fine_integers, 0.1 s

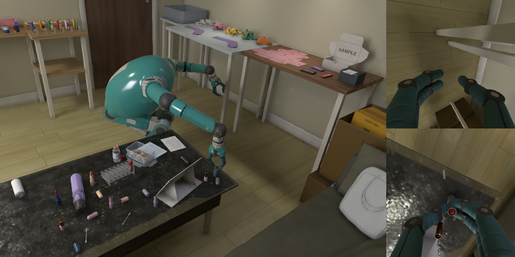R 574 -599 468, 1 2 -100, 95 -32 1, 4, tips 0 -12 145, 12 8 146, -12 10 146. L 560 414 461, 47 19 -87, 67 56 48, 27, tips 0 23 145, 12 -21 146, -12 -21 146. Base. Camera 548 -1840 1438, -8 85 -51, 99 13 6
57446,-59941,46848,-25469,-18321,-334,367,0,-1174,14505,1151,821,14596,-1152,984,14603,56027,41447,46097,12102,24571,5475,2722,0,2290,14546,1152,-2142,14611,-1152,-2142,14611,0,0,0

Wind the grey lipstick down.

57412,-59848,46548,-29246,-11212,-251,0,0,-461,14246,1152,311,14393,-1151,322,14361,56037,41443,46084,12107,24578,5485,2786,0,2359,14488,1152,-2175,14621,-1152,-2175,14620,0,-5,-2
